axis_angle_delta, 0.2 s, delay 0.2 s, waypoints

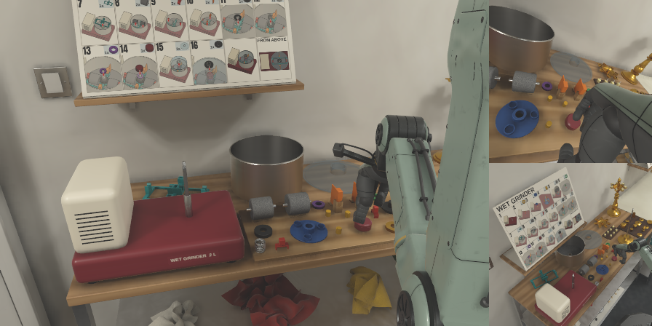R 243 -354 93, 14 12 -98, 17 -98 -9, 29, tips 22 23 129, 22 90 130, 8 53 90, -13 48 80. Base. Camera 115 381 562, 45 -78 -43, -87 -49 -3

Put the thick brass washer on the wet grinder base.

position: -6.9 -6.2 -4.0; rotation: -0.31 -0.22 -0.92 14.1; gripper: 3.0; thumb: 0.0 0.0 0.0; index: 0.0 0.1 0.1; middle: 0.0 0.0 0.0; ring: 0.0 0.0 0.0
base: 0.0 0.0 0.0
